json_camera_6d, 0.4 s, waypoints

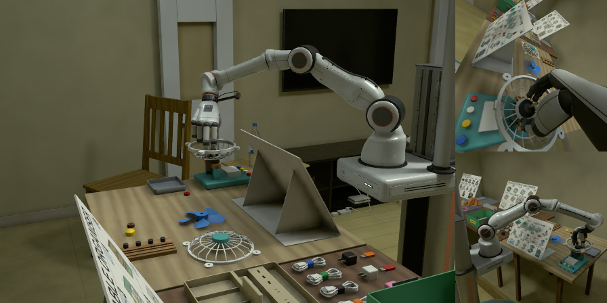R -62 -8 1919, -1 97 25, -11 25 -96, 59, tips 22 26 177, 33 107 178, 9 107 178, -14 57 94, -31 55 84. Base. Camera 631, -1 -97 -26
{"arm": {"position": [-0.062, -0.008, 1.919], "rotation": [0.993, 0.037, -0.108, -0.114, 0.249, -0.962], "gripper": 0.059, "thumb": [0.022, 0.026, 0.177], "index": [0.033, 0.107, 0.178], "middle": [0.009, 0.107, 0.178], "ring": [-0.014, 0.057, 0.094], "little": [-0.031, 0.055, 0.084]}, "base": [0.000, 0.000, 0.000]}

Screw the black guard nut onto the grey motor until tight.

{"arm": {"position": [-0.061, -0.006, 1.919], "rotation": [1.000, -0.016, -0.014, -0.010, 0.252, -0.968], "gripper": 0.060, "thumb": [0.022, 0.026, 0.177], "index": [0.033, 0.107, 0.179], "middle": [0.009, 0.108, 0.178], "ring": [-0.014, 0.057, 0.094], "little": [-0.030, 0.055, 0.084]}, "base": [0.000, 0.000, 0.000]}
